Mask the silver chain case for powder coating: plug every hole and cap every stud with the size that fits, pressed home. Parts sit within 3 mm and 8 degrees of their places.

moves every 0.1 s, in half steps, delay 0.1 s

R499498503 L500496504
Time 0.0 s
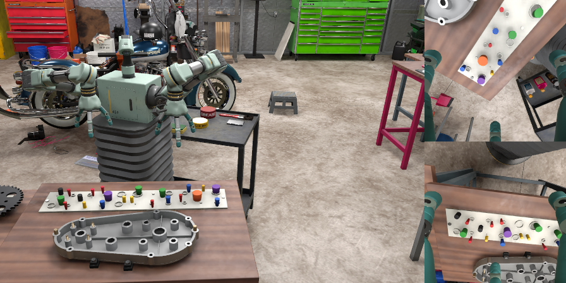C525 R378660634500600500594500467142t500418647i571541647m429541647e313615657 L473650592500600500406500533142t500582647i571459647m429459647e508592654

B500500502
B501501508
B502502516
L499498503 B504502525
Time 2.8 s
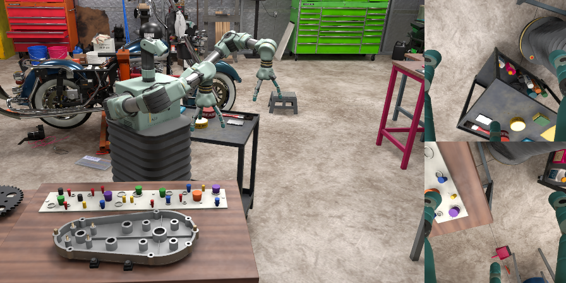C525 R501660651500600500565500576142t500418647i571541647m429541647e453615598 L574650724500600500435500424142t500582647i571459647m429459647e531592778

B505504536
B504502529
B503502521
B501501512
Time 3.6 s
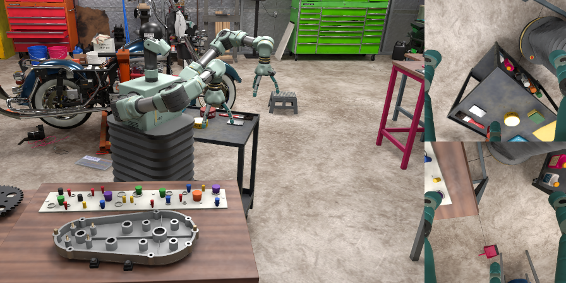C525 R510660660500600500556500583142t500418647i571541647m429541647e471615603 L574650741500600500444500417142t500582647i571459647m429459647e524592791

hold
R493504481500486500500t500502500i499499500m501499500
R487510458500470500500t500510500i492495500m508495500
R477520427500460500500t500512500i490494500m510494500
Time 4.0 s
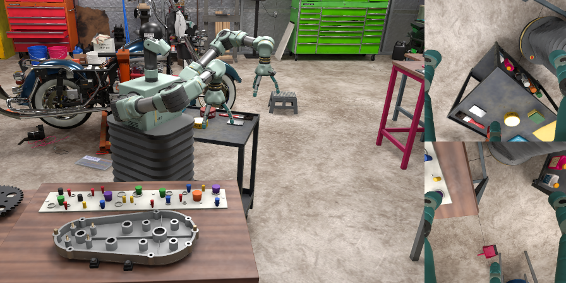C525 R510661658500600500553500585142t500420647i570540647m430540647e470615602 L574650741500600500444500417142t500582647i571459647m429459647e524592791

R472528406500456500500t500510500i491495500m509495500
R468536395500456500500t500507499i491495499m509495499
R468538390500456500500t500506500i491495500m509495500
R469542392500456500500t500505500i491495500m509495500
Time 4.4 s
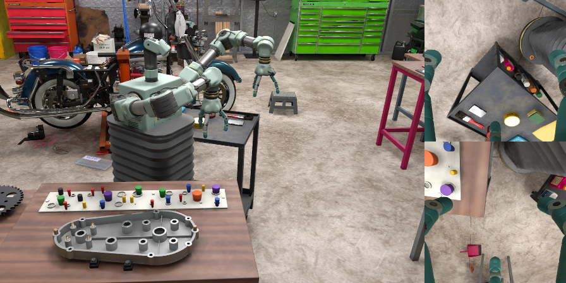C525 R505666643500600500529500596116t500433647i557533647m443533647e461617592 L574650740500600500444500417142t500582647i571459647m429459647e524592791

R470544396500456500500t500506500i490494500m510494500
R471548398500456500500t500507500i490494500m510494500
R471550398499456498500t500508500i490494500m510494500
R471556398499456498500t500508500i490494500m510494500
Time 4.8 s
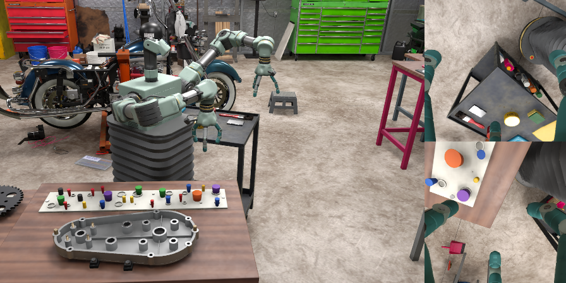C525 R501674624499600501503499600094t500441647i546526647m454526647e448622581 L574650741500600500444500417142t500582647i571459647m429459647e524592791

R472560402497456499500t500508500i490494500m510494500
R474566405498458501500t500508500i496498500m504498500
R474572412498458501500t500508500i495498500m505498500
R477582419500456500500t500511500
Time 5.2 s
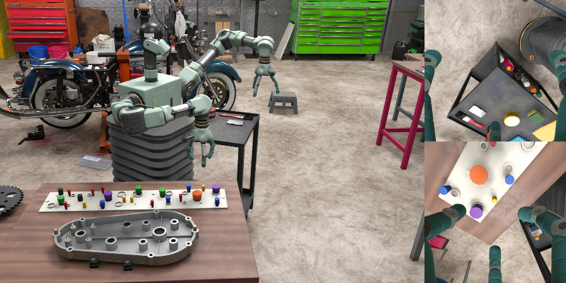C525 R496685607500600500477500597073t500451647i537521647m464521647e436628574 L574650741500600500444500417142t500582647i571459647m429459647e524592791

R479588431500456500500t500503500i494496499m506496499
R484590446499456498500t500511498i483490495m517490495
R488586462499458498500t500501500i499499500m501499500
R492572477499470498500t500512498i492495498m508495498
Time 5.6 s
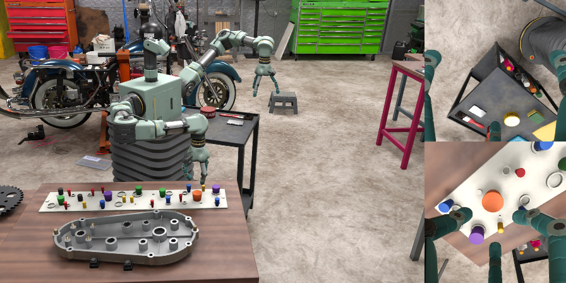C525 R493701596500600500453500588050t500461646i526515645m474515645e428635570 L574650740500600500444500417142t500582647i571459647m429459647e524592791

R494556489t500500501i509505502m491505502
R495532498
R498514501
Rt500498500
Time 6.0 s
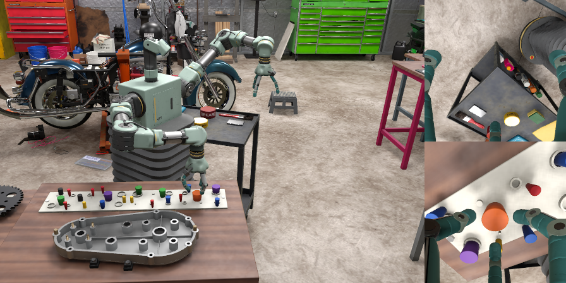C525 R493710593500600500444500583058t500463647i532518646m468518646e427641569 L574650740500600500444500417142t500582647i571459647m429459647e524592791

R498498501i501501500m499501500
hold
hold
hold
R496496501
R494494502
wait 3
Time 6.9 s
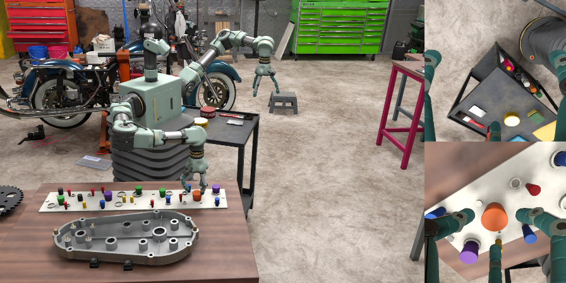C525 R492710594500600500444500583061t500461646i534519646m467519646e427641569 L574650741500600500444500417142t500582647i571459647m429459647e524592791

R497512499t500504500i497498500m503498500
R499526498t500505500i496498500m504498500
R497532499t500505500i496498500m504498500
R497526499t500505500i496498500m504498500
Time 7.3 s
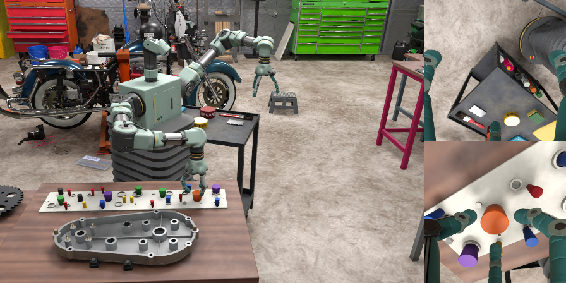C525 R492713593500600500444500583055t500465646i531518646m469518646e427643569 L574650741500600500444500417142t500582647i571459647m429459647e524592791

Rt500505500i496498500m504498500
R498504501t500505500i496498500m504498500
Rt500505500i496498500m504498500
Rt500505500i496498500m504497500
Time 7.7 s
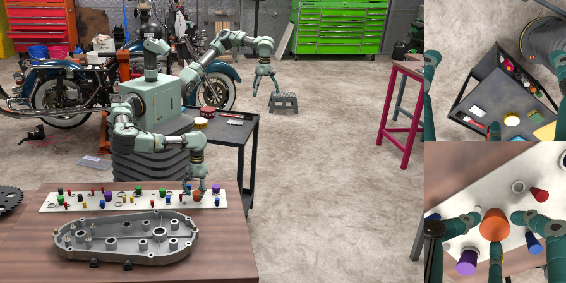C525 R492716593500600500444500583044t500471646i527516646m473516646e427645569 L574650740500600500444500417142t500582647i571459647m429459647e524592791

Rt500505500i496497500m504497500
R497496499t500505500i496497500m504497500
R497486499t500501500i500499500m500499500
R494470496t500503498i496497498m505497498
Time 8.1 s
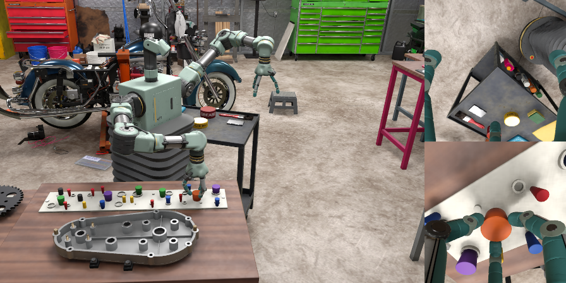C525 R493716593500600500444500583037t500475647i524514647m476514647e427645569 L574650741500600500444500417142t500582647i571459647m429459647e524592791

R486452480t500507497i491495496m509495496
R475438456
R462438425i492496497
R453448402
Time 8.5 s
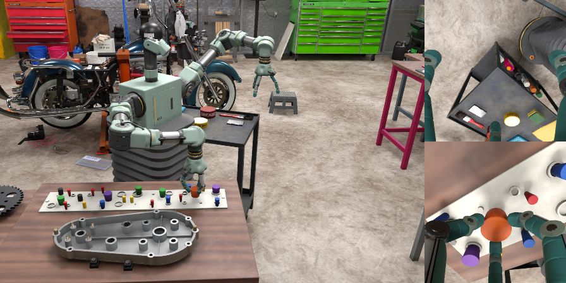C525 R490708589500600500444500583036t500476646i523513646m477514646e424641568 L574650741500600500444500417142t500582647i571459647m429459647e524592791

R446462388
R444474382t500505498
R440484379
R442490378
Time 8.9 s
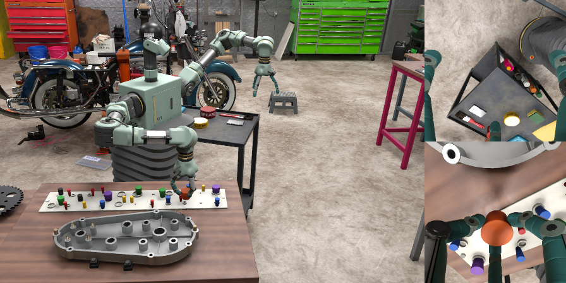C525 R482702570501600500444500583034t500477646i523513646m477513646e412637567 L574650740500600500444500417142t500582647i571459647m429459647e524592791

R440494379
R443496380
R443496380498500501500
R444498382
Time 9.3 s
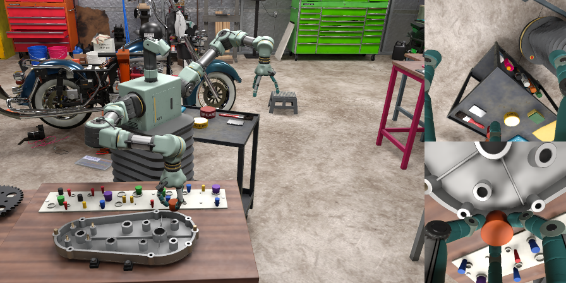C525 R472701548501600501444500583034t500477646i523513646m477513646e403637567 L574650740500600500444500417142t500582647i571459647m429459647e524592791

R447498392
R453498407
R466504436
R479508461
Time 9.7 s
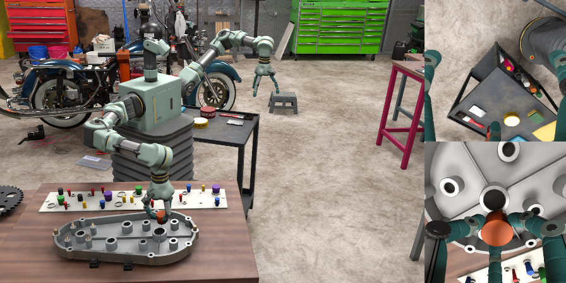C525 R463701530500600501444500583034t500477646i523513646m477513646e402638567 L574650740500600500444500417142t500582647i571459647m429459647e524592791

R490506484i491497497m508497497
hold
hold
hold
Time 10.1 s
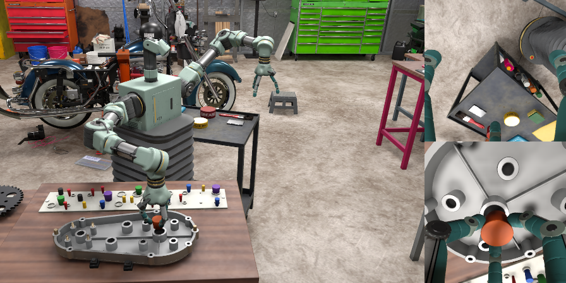C525 R461703526500600500444500583034t500477646i523514646m477513646e403639567 L574650740500600500444500417142t500582647i571459647m429459647e524592791

hold
hold
R501496504
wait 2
Rt500503499m509498497
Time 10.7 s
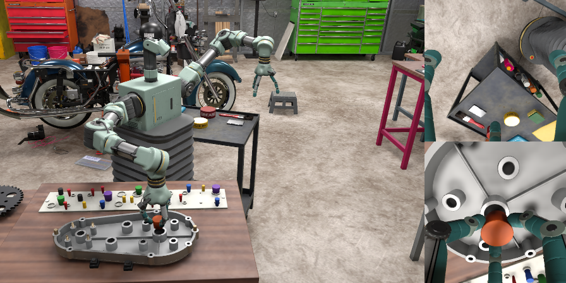C525 R461702526500600500444500583034t500477646i523514646m477513646e403639567 L574650740500600500444500417142t500582647i571459647m429459647e524592791

hold
hold
R500504500
R502512499
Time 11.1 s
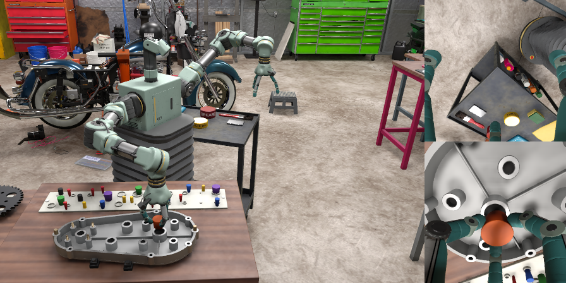C525 R461702526500600500444500583034t500477646i523513646m477514646e403639567 L574650740500600500444500417142t500582647i571459647m429459647e524592791

R502518499
R500518500
R498518501
R497518503
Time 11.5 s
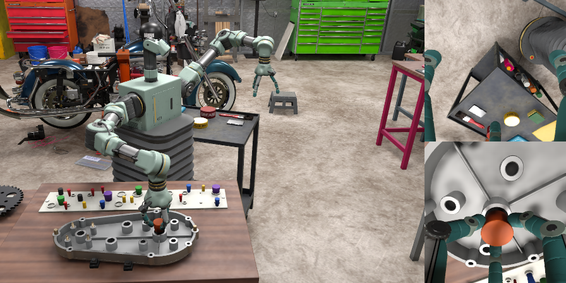C525 R462706526500600500444500583034t500477646i523513646m477514646e404640567 L574650740500600500444500417142t500582647i571459647m429459647e524592791

R497514503i490497497
hold
hold
Ri491497497
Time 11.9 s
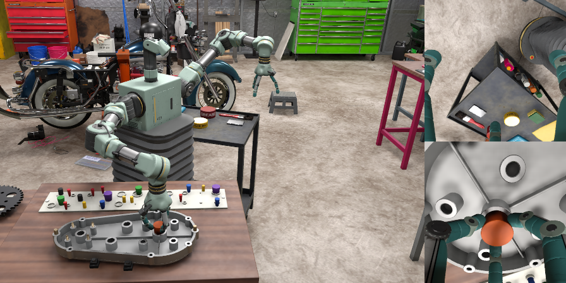C525 R462708526500600500444500583034t500477646i523514646m477514646e404641566 L574650740500600500444500417142t500582647i571459647m429459647e524592791

Rm509497497
R499498503t500506498i487495495m512496496
R499508503t500514494i478490489m522490490
R499518503t500523488i468484480m532484481
R499522503i467484479m532484480
R499522503
R497534503
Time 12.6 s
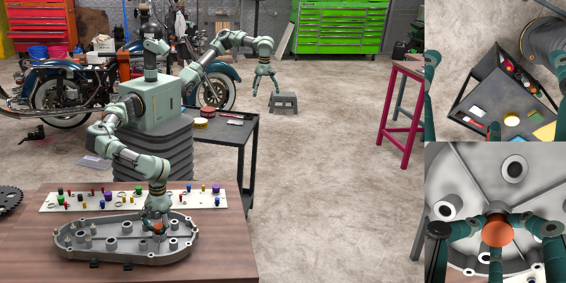C525 R462710526500600500444500583032t500479645i522513645m479513645e404642566 L574650740500600500444500417142t500582647i571459647m429459647e524592791

R497546503i468485481
R497546503i470482482m529482482
R497540503
R496518501
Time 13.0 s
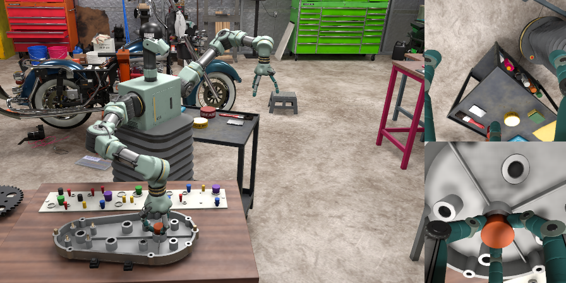C525 R462711526501600499445502583031t500479644i522512644m480513644e404643566 L574650741500600500444500417142t500582647i571459647m429459647e525592791

R496496501
R496492501
hold
R497494503
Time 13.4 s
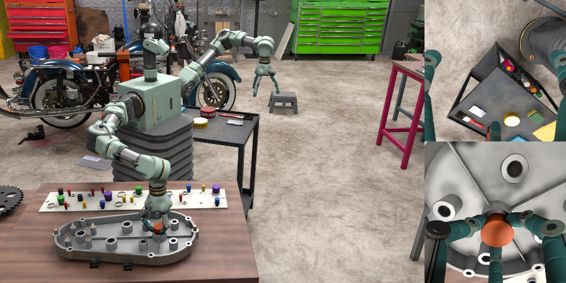C525 R462711526500600500444500583032t500479645i523512645m479513645e405643566 L574650740500600500444500417142t500582647i571459647m429459647e525592790

hold
hold
hold
hold
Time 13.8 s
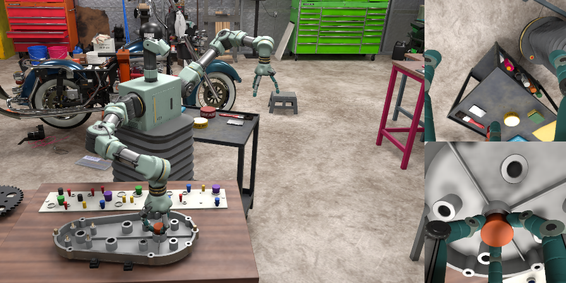C525 R462710526500600500444500583032t500478645i522512645m479512645e404642566 L574649740500600500444500417142t500582647i571459647m429459647e524592791

R499492503
R499490503
hold
hold
Rt500523488i470483481m530483481
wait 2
R499494503t500512495i483491492m517490492e513494500
R499496503t500499500i499500500m500499500
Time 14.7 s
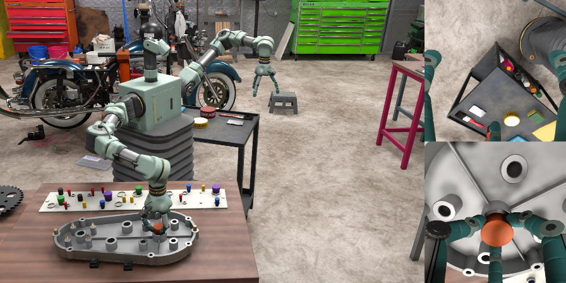C525 R462710526500600500444500583032t500478645i522512645m479513645e404642566 L574649740500600500444500417142t500582647i571459647m429459647e524592791

Rt500498500i501501500m499501500
R499492503t500497500i502501500m498501500
R497476503t500497500i502501500m498501500
R498458511t500495500i503502500m496502500
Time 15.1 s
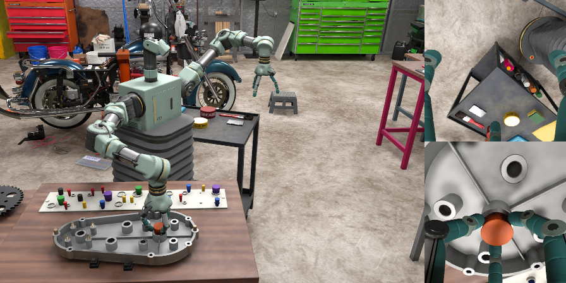C525 R462710526500600500444500583038t500475645i525514646m476514646e404641566 L574650740500600500444500417142t500582647i571459647m429459647e524592791

R494454541t500494500i504503500m496502500
R490462576t500495501
R486476605i501501501
R485486621m499500501
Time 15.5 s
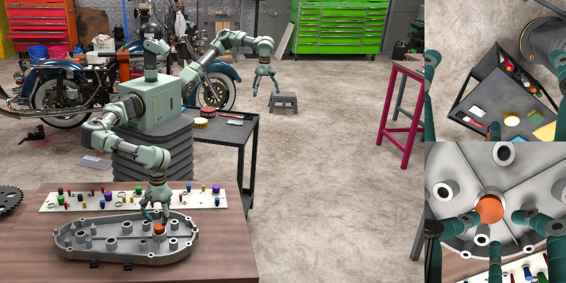C525 R461703533500600500444500583048t500469646i529516646m472516646e400638567 L574650740500600500444500417142t500582647i571459647m429459647e524592791

R486494624t500499500i499500500
R486496624
R486498624
R486498624
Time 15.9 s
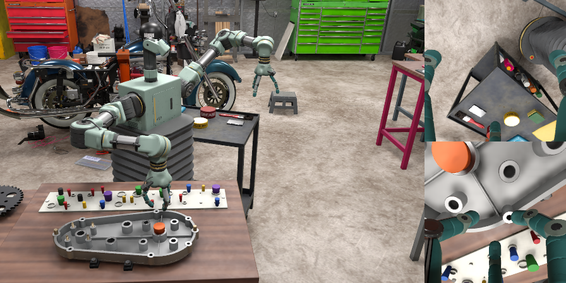C525 R459702555500600499444501583049t500468646i528516646m472516647e390639568 L574650740500600500444500417142t500582647i571459647m429459647e524592791

R486500624
R487500626
R484504625
R486510623e516498496
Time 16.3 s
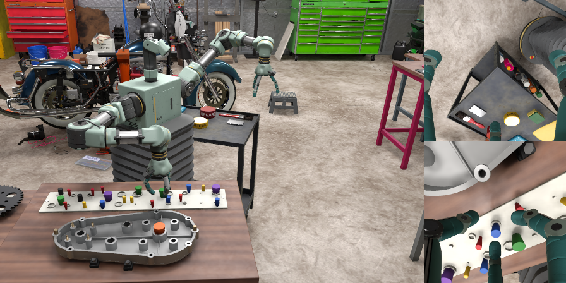C525 R457702576500600499444501583049t500467646i528516646m472516647e387640568 L574650740500600500444500417142t500582647i571459647m429459647e524592791

R488520611
R488528596
R491534569
R494536543
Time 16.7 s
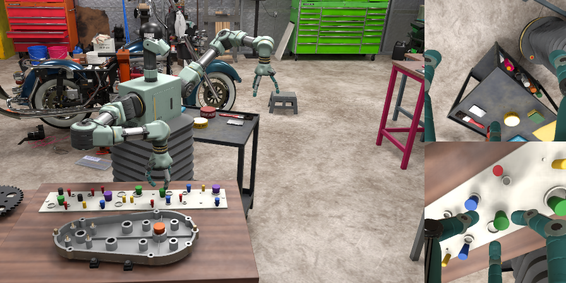C525 R456706595500600499444501583049t500467646i528516646m472516647e391640568 L574650740500600500444500417142t500582647i571459647m429459647e524592791

R497526520
R496514508
hold
hold
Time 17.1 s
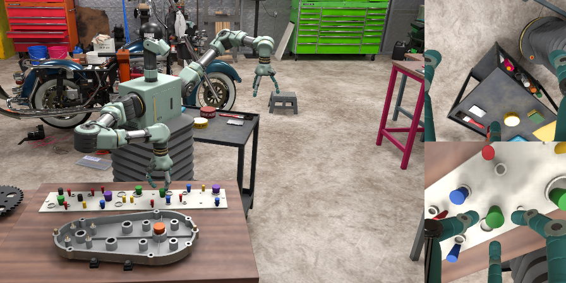C525 R455711599500600500444500583049t500467646i528516646m472516647e393642567 L574650740500600500444500417142t500582647i571459647m429459647e524592791

hold
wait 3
R497498499
hold
hold
